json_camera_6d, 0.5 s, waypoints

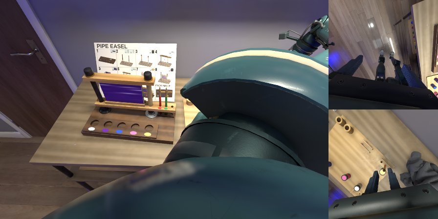R 495 -160 658, -21 54 81, 57 -61 55, 26. L -388 195 169, 0 67 75, 56 -62 55, 110. Base. Head -56 48. Camera 593, 0 -67 -74
{"right": {"position": [0.495, -0.160, 0.658], "rotation": [-0.795, -0.580, 0.177, 0.568, -0.610, 0.553], "gripper": 0.026}, "left": {"position": [-0.388, 0.195, 0.169], "rotation": [-0.829, -0.417, 0.373, 0.559, -0.618, 0.553], "gripper": 0.110}, "base": [0.000, 0.000, 0.000], "head": [-0.976, 0.840]}

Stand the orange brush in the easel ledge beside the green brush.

{"right": {"position": [0.494, -0.115, 0.709], "rotation": [-0.795, -0.581, 0.172, 0.568, -0.614, 0.548], "gripper": 0.026}, "left": {"position": [-0.388, 0.196, 0.169], "rotation": [-0.829, -0.417, 0.373, 0.559, -0.618, 0.553], "gripper": 0.110}, "base": [0.000, 0.000, 0.000], "head": [-0.975, 0.840]}
